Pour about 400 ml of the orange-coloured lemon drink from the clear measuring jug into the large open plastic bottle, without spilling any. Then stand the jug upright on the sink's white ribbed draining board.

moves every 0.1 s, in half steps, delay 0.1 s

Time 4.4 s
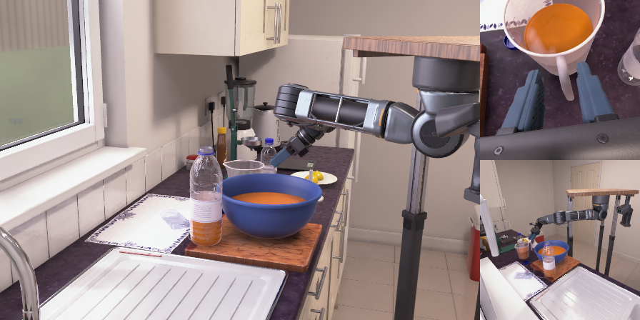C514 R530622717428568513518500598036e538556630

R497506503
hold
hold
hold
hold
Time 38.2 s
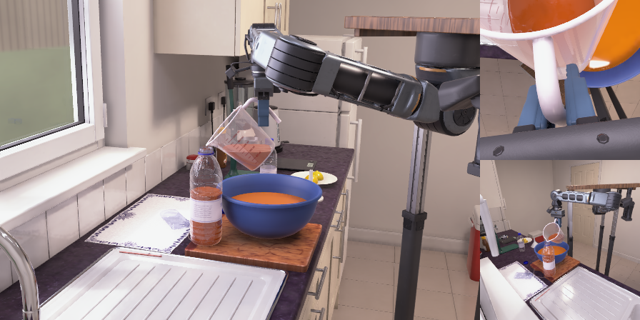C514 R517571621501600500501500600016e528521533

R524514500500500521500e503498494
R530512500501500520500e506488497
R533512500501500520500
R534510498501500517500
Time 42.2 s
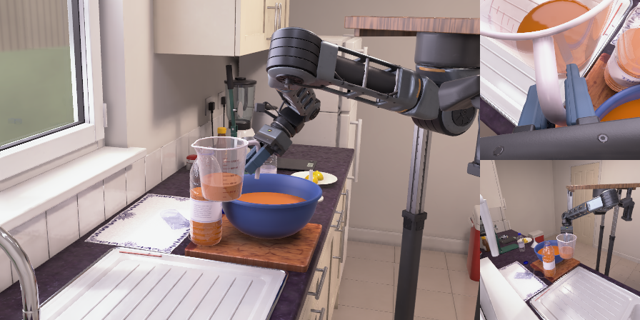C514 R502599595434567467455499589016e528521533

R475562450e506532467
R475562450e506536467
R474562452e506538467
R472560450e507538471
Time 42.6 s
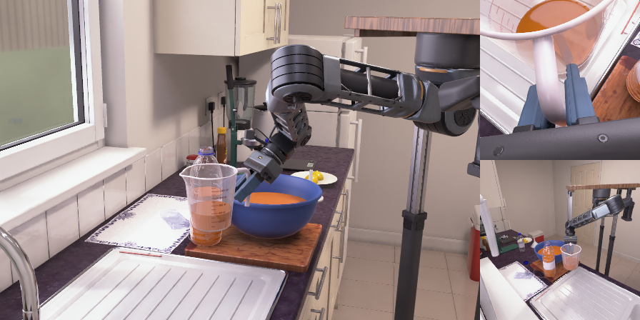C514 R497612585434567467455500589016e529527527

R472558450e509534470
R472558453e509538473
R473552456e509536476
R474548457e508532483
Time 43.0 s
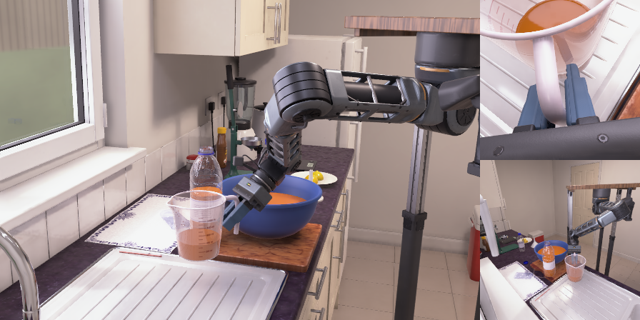C514 R489629572434568467455500589016e531537519

R477542463e505526488
R482538473e502524491
R485530481
R489524485
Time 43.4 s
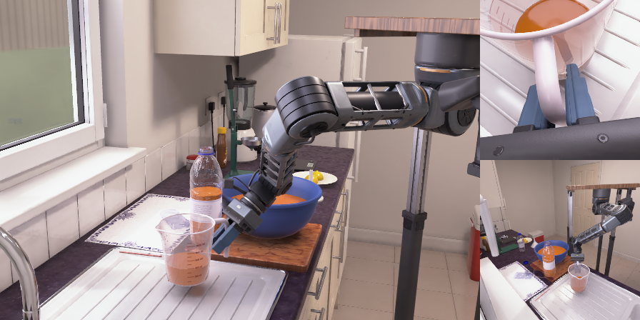C514 R484638565434568467455500589016e532541516

R494518492
R498514496
R501510501
R501506501
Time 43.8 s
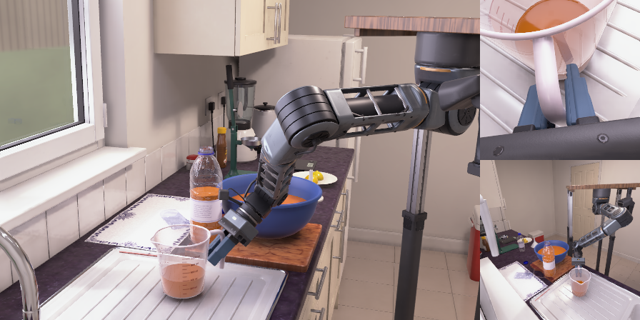C514 R482644563434567467455500589016e533545516

R501500501
R503498500
hold
hold
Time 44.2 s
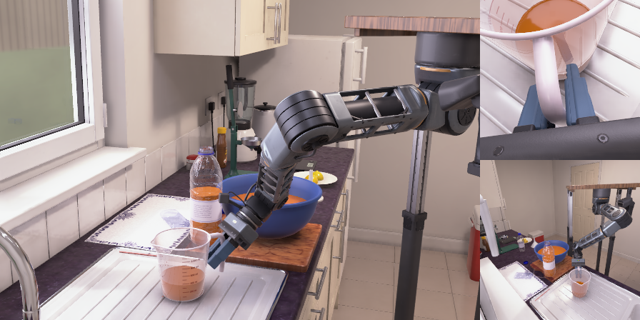C514 R482645563433567467455500589016e532547516

R501500501500498500524
hold
hold
hold
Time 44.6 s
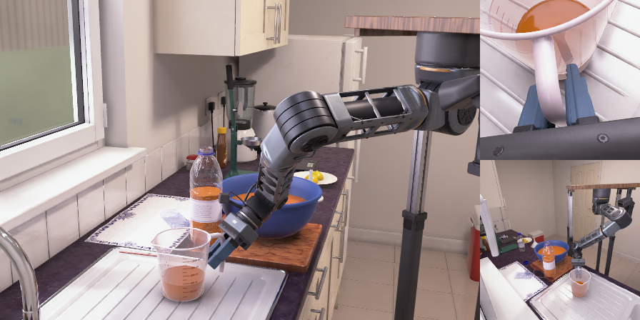C514 R482646563434567466454500589019e532547516

hold
hold
R504494501
R507490504
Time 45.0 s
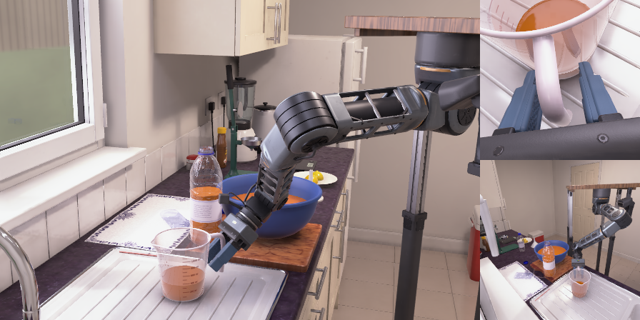C514 R482646563434567466454500589040e532548516

R513486506
R519480509e499482501
R525468512
R529458516
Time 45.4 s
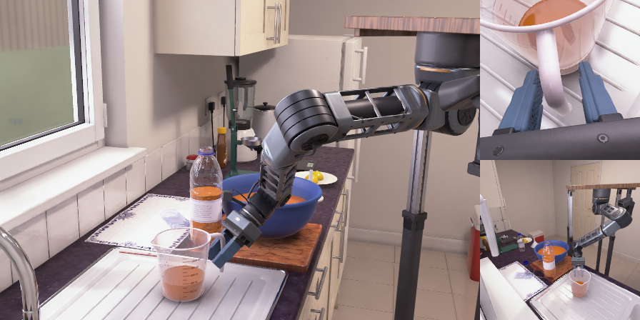C514 R484644564434567466454500589040e532546516

R533450517
R533442517e501462501
R533438517e502458504
R532438516e504460501
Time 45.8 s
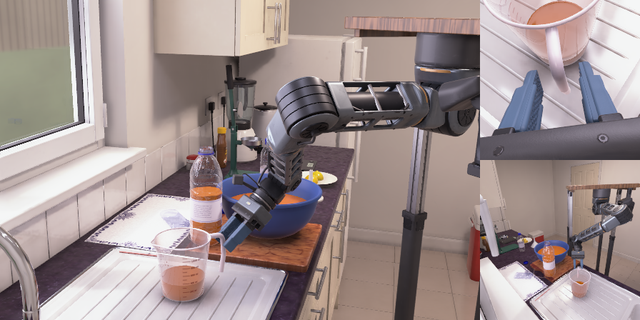C514 R491633568434567466455500589040e533539516

R528442514e506464500
R522448512e504464501
R517462508e503472503
R513476506
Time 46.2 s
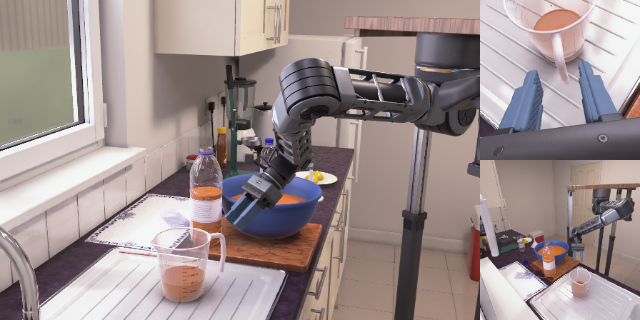C514 R497621571434567466455500589040e534530517

R507486504
hold
R501496501
hold
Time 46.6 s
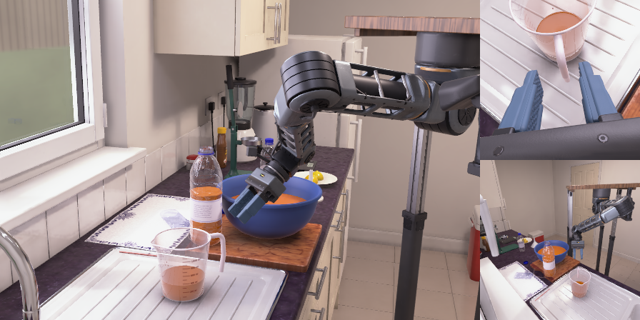C514 R499618571434567466454500589040e534528517

hold
hold
hold
hold
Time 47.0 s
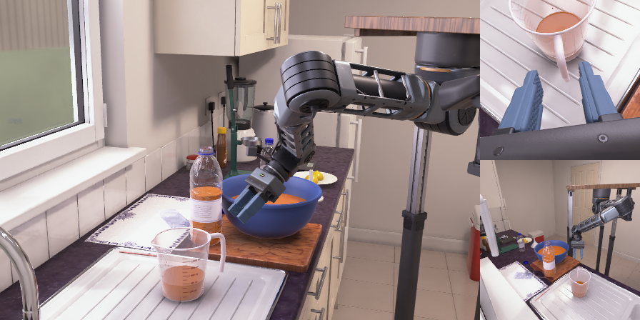C514 R498618572434567466454500589040e534528517

hold
hold
hold
hold
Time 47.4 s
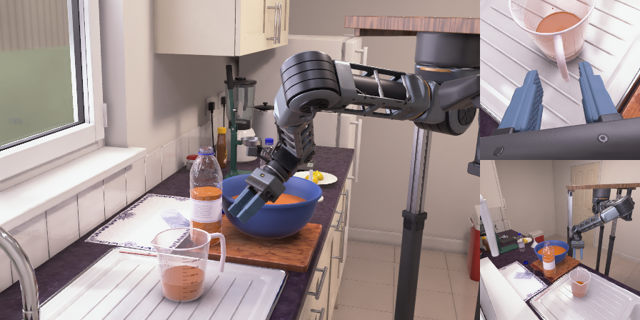C514 R498618571434567466454500589040e534528517

hold
hold
hold
hold
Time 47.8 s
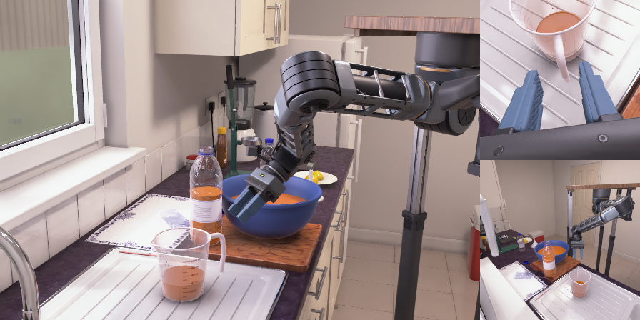C514 R498618571434567466454500589040e534528517

hold
hold
hold
hold
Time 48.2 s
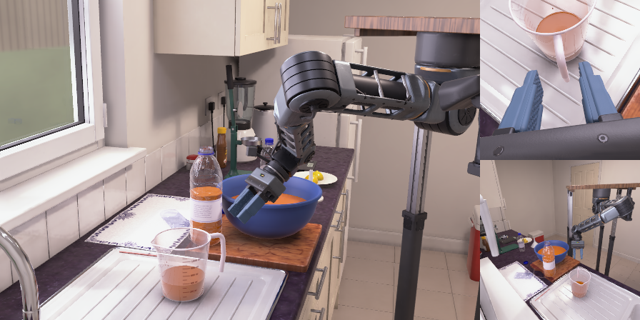C514 R498618571434567466454500589040e534528517

done
